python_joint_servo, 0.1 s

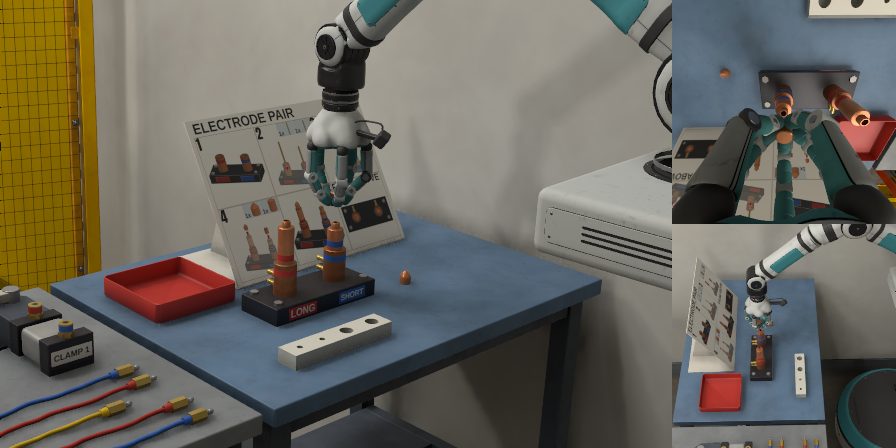R joints 1 49 82 0 49 -33, 686 -6 175, 1 0 -100, 84 54 0, 13, tips 0 -13 145, 13 -4 146, 8 12 146, -9 13 146, -14 -5 146. Torso joints 841. Camera -514 1296 714, 64 -70 -31, -73 -69 3
arm.servo_j([0.011, 0.848, 1.432, -0.001, 0.853, -0.579])
arm.gripper.move(0.013)
arm.move_thumb(0.000, -0.013, 0.145)
arm.move_index(0.013, -0.004, 0.146)
arm.move_middle(0.008, 0.012, 0.146)
arm.move_ring(-0.009, 0.013, 0.146)
arm.move_little(-0.014, -0.005, 0.146)
torso.move(0.841)

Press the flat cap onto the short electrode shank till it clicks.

arm.servo_j([0.011, 0.857, 1.435, -0.001, 0.842, -0.579])
arm.gripper.move(0.021)
arm.move_thumb(0.000, 0.011, 0.128)
arm.move_index(-0.019, 0.009, 0.118)
arm.move_middle(-0.012, -0.018, 0.116)
arm.move_ring(0.012, -0.019, 0.115)
arm.move_little(0.020, 0.009, 0.117)
